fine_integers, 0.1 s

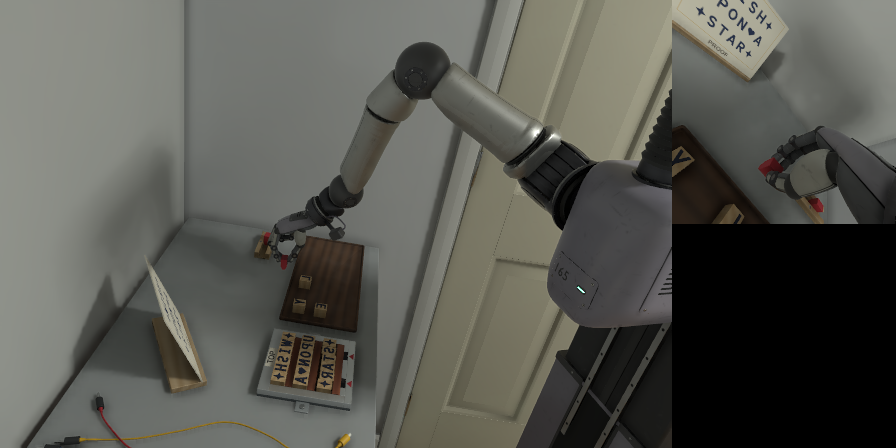R 444 -429 877, 4 -4 -100, 94 -34 5, 9, tips 13 29 104, 20 51 105, 5 51 105, -9 36 47. Base. Camera 681 500 1495, -30 -82 -48, -95 27 14
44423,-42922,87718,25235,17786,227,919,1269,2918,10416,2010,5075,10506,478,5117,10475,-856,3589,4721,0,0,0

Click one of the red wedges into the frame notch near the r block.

43109,-36349,87879,25279,17667,82,0,1365,3764,10145,1870,4661,10430,536,4831,10362,-853,3553,4792,-6,-1,2
